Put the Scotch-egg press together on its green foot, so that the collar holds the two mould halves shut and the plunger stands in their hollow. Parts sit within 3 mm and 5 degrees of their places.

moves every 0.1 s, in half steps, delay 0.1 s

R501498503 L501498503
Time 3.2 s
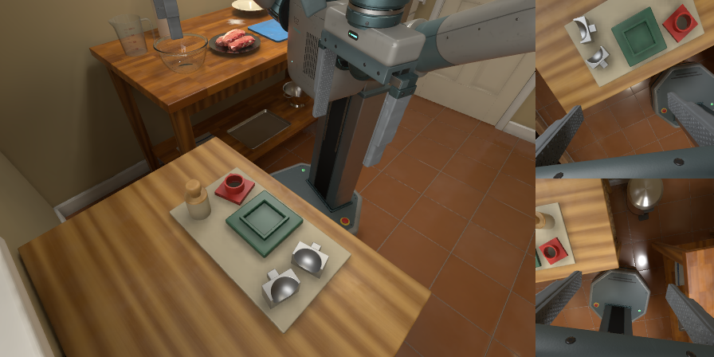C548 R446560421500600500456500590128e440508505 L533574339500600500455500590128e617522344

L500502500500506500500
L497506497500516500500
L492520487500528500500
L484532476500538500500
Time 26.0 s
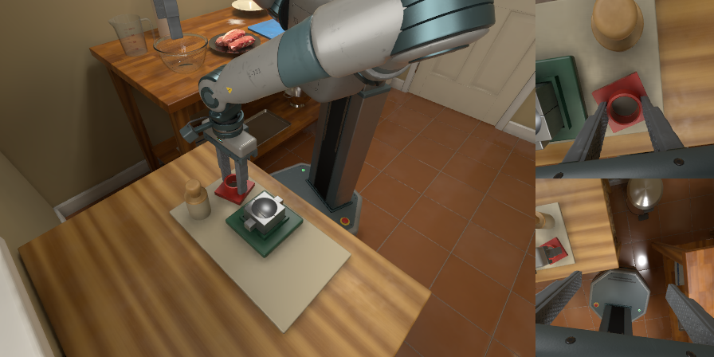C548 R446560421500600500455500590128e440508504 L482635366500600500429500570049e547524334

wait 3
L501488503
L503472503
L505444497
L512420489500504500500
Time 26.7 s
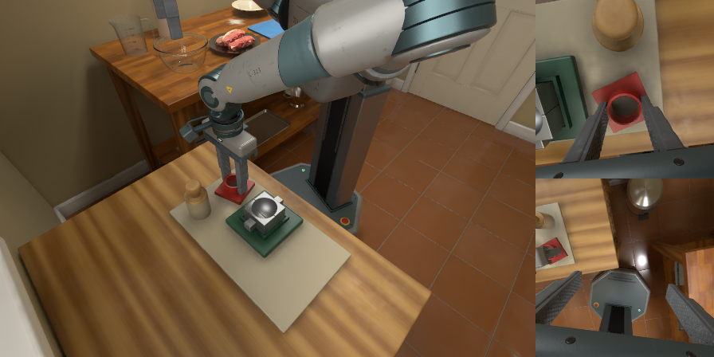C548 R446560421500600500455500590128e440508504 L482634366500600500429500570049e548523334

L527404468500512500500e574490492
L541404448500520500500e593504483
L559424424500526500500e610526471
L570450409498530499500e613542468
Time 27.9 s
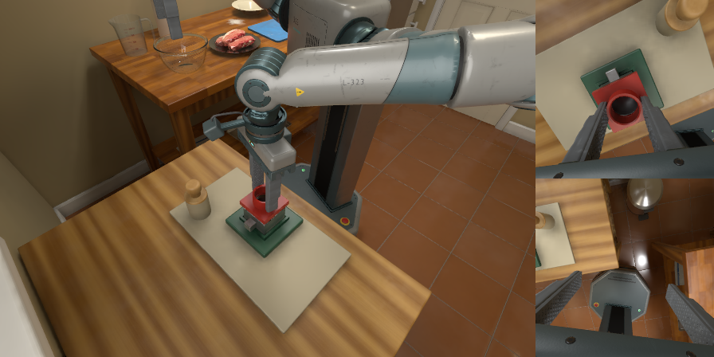C548 R446560421500600500456500590128e440508505 L501617341500600501452499588049e584534326

L501498503
hold
L502500501
L502504501
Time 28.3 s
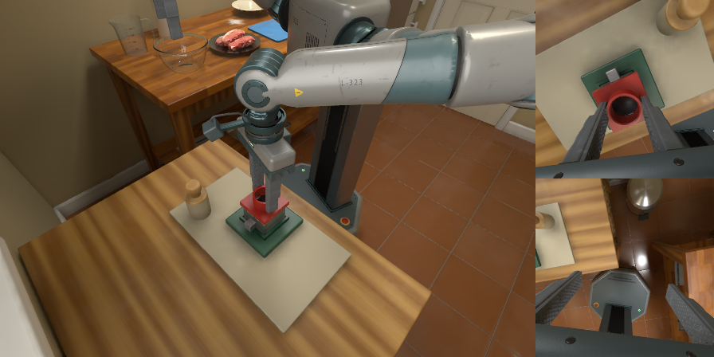C548 R446560421500600500455500590128e440508505 L501618341500600500452500588049e584534326

L500508500
L502510501
L501510503
L501510503
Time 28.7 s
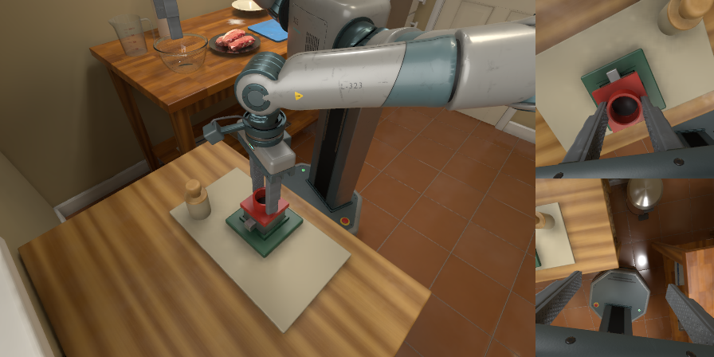C548 R446560421500600500455500590128e440508505 L501619340500600500452500588049e583535326

L501510503
L501508503
L501508503
L501506503
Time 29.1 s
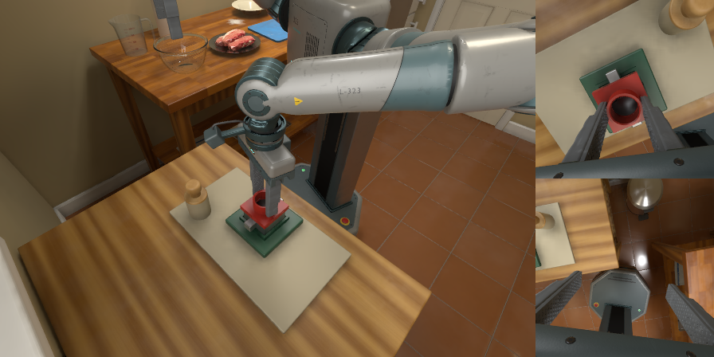C548 R446560421500600500455500590128e440508505 L501621340500600500452500588049e583536326

hold
hold
L501500503500500500521
L501498503
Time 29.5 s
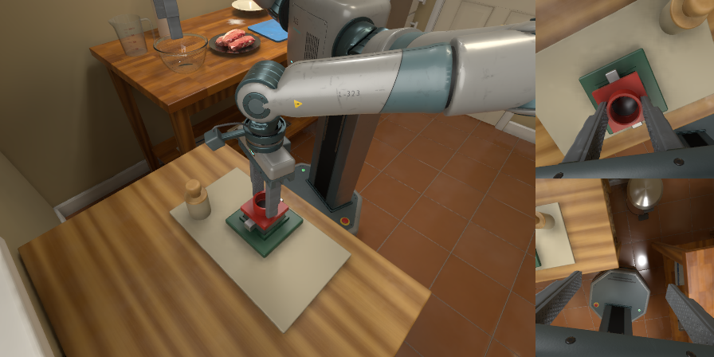C548 R446560421500600500455500590128e440508505 L501622340500600500452500588049e583536325

hold
L501492503
L501482503
L499468502
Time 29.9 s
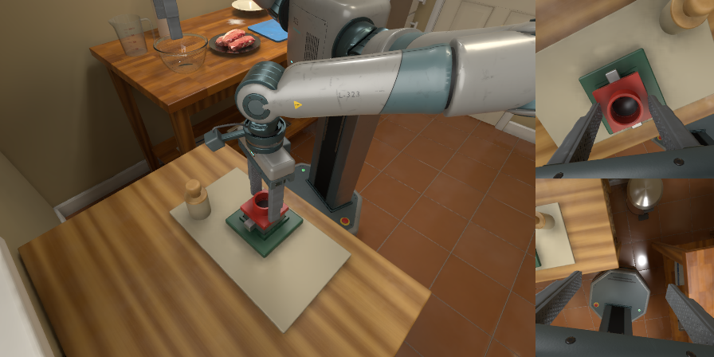C548 R446560421500600500456500590128e440508505 L501622340500600501452500588070e583536325

L484446505
L465430510
L431434518
L404452527500500500486e398444525
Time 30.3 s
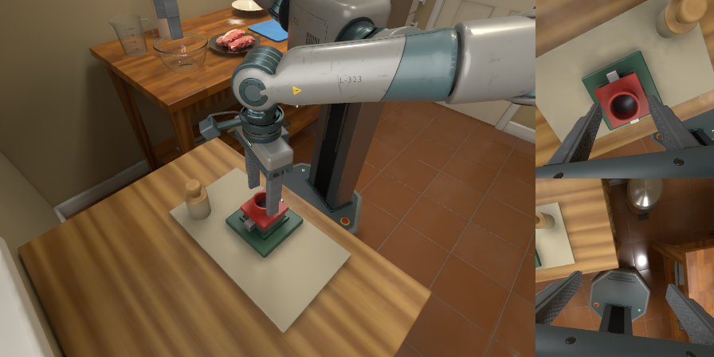C548 R446560421500600500456500590128e440508505 L499615341500600501452500588070e582532327

L379476531e370452527
L368492534e359464529
L370502535499502502500e362476532
L379506531e375488530
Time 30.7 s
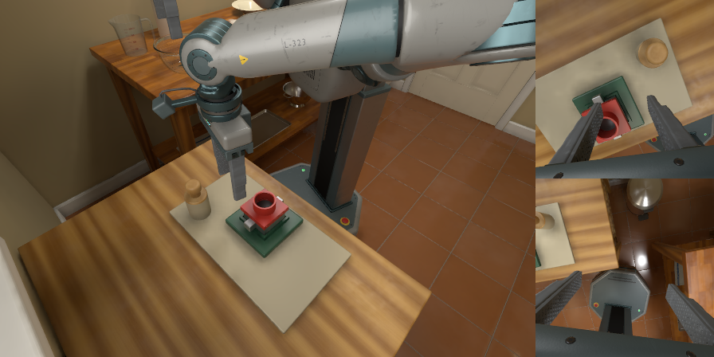C548 R446560421500600500456500590128e440508505 L481609345501600501452500588056e563523331

L406506525
L436504518
L467502511
L486500506
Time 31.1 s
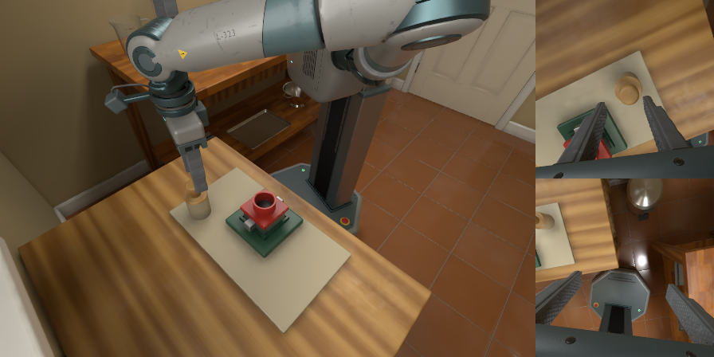C548 R446560421500600500455500590128e440508504 L464610349501600500453500588056e546521336

hold
hold
hold
L501514503
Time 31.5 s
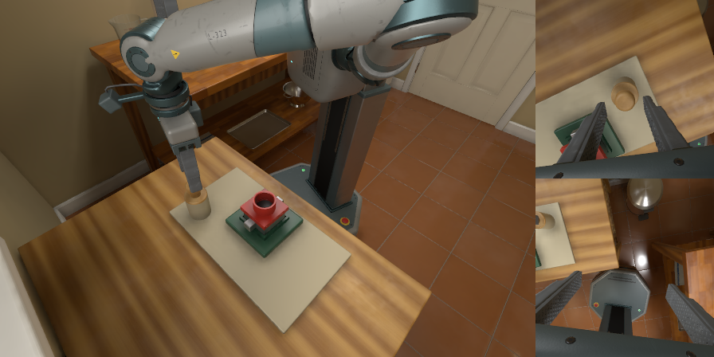C548 R446560421500600500455500590128e440508504 L462611349500600500453500588056e544521336

L501532503
L501548503
L501550503
L501540503
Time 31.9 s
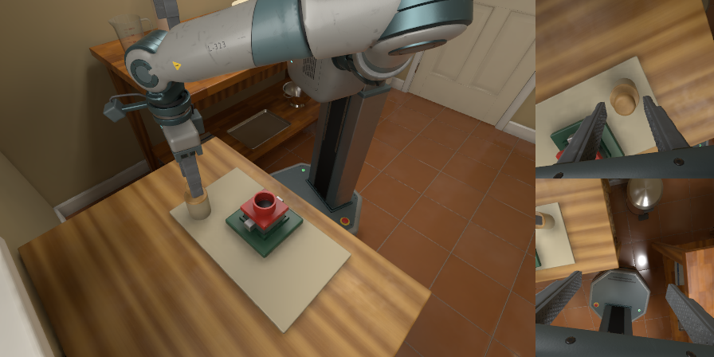C548 R446560421500600500456500590128e440508505 L462616349500600500453500588056e543522336

L501526503500500500460
L501512504500500500460
L501506504500500500460
L501502503500500500490
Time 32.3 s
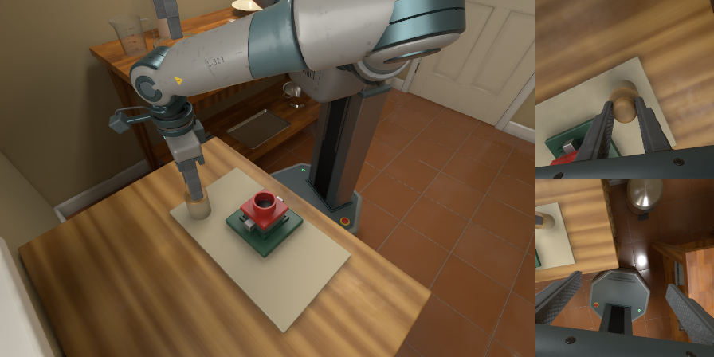C548 R446560421500600500455500590128e440508504 L462620349500600500453500588032e542524335

L501504503500500500490
L501504503500500500490
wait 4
L501488503
L501470503
L501436503
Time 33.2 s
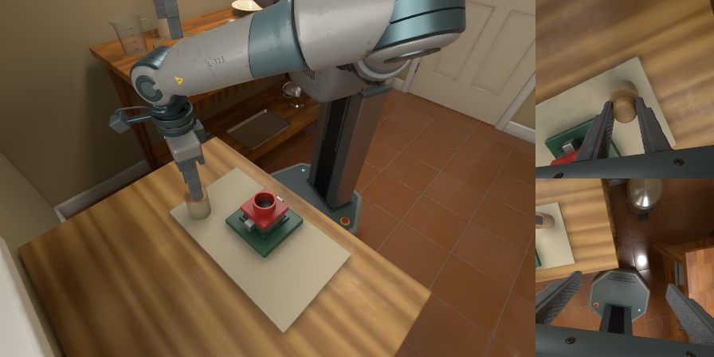C548 R446560421500600500455500590128e440508504 L462620349500600500453500588032e541524335

L501406504
L503388505
L507388504e516478509
L520408498e527498494
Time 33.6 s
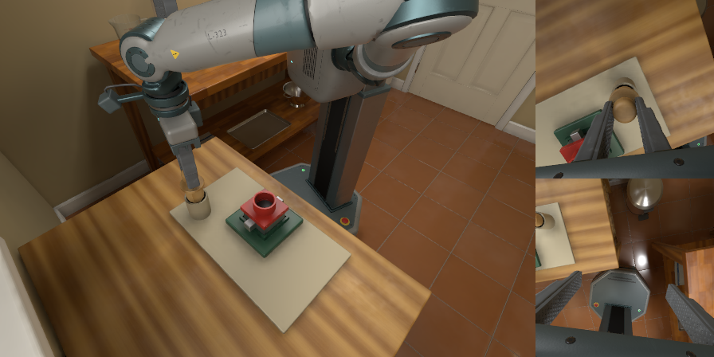C548 R446560421500600500455500590128e440508505 L462608349500600501453499588032e544520337

L540436492e541510483
L572466485e568514475
L601486479e593518470
L623496475e615524469
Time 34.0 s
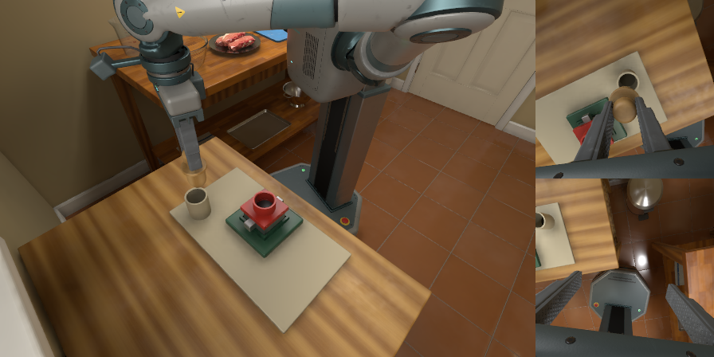C548 R446560421500600500455500590128e440508504 L467596348499600500453499588032e552519335

L634502473e624528472
L632504474
L618506478
L591506482
